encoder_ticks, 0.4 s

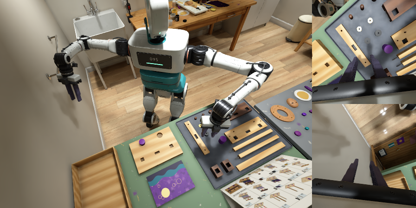R joints 113 98 -96 117 88 -87 19, 396 -471 201, 34 0 -94, 0 100 0, 40. L joints 97 76 -97 112 93 -87 49, 400 368 117, 1 -4 -100, -23 97 -4, 44. Torso joints 327. Base. Camera 794 247 906, -54 -23 -81, -28 96 -8
3332,3160,953,3378,3052,1057,2267,40,3147,2916,948,3327,3102,1053,2608,44,327,0,0,2048

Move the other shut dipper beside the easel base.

3332,3160,952,3378,3051,1057,2268,40,3123,3045,963,3280,3078,1041,2502,44,326,0,0,2048
